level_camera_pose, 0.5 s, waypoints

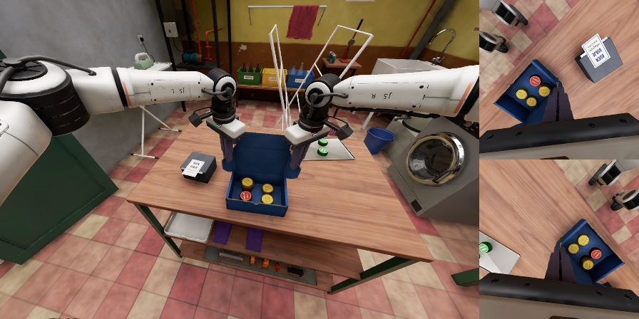R 191 391 391, 1 100 9, -89 5 -46, 2. L -42 389 428, 1 100 8, -70 -5 71, 2. Base. Head 6 43. Camera 1366, 0 68 73, 100 0 0
R548598348501600509411505454002 L489597357501600508430495571002 B500500500 E500500

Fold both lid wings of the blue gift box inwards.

R544599345503598517401504489003 L492599353503598517409496541003 E499500
